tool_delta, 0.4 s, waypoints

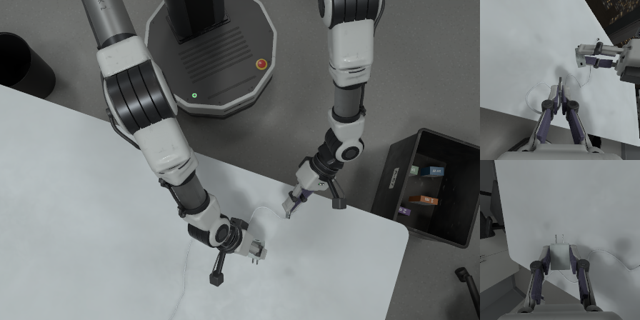R 48 1012 -100, 46 83 -31, -83 53 19, 33. L 139 1000 12, -46 64 -62, -81 -58 0, 5. Camera 1108, 1 99 12, 100 -1 0

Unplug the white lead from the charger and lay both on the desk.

R584616477466514485467 L498466523514497550495
